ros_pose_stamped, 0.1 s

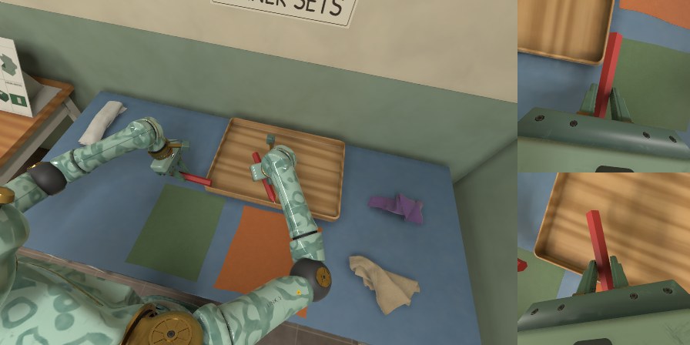R 601 -283 125, 35 23 -91, 54 -84 0, 24. L 533 -23 106, 0 -36 -93, -100 3 -2, 24. Base. Camera 136 -342 874, 53 8 -85, 24 -97 5
right_pose: {position: {x: 0.6006, y: -0.2835, z: 0.1247}, orientation: {x: -0.937, y: -0.276, z: -0.205, w: 0.060}}
right_gripper: {position: 0.0242}
left_pose: {position: {x: 0.5333, y: -0.0226, z: 0.1064}, orientation: {x: 0.683, y: -0.707, z: 0.132, w: 0.125}}
left_gripper: {position: 0.0242}
base: {forward: 0.0000, left: 0.0000, turn_left: 0.000}

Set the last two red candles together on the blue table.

right_pose: {position: {x: 0.5841, y: -0.2690, z: 0.1236}, orientation: {x: -0.913, y: -0.349, z: -0.199, w: 0.076}}
right_gripper: {position: 0.0207}
left_pose: {position: {x: 0.5471, y: 0.0056, z: 0.0973}, orientation: {x: 0.688, y: -0.704, z: 0.131, w: 0.121}}
left_gripper: {position: 0.0205}
base: {forward: 0.0000, left: 0.0001, turn_left: 0.000}
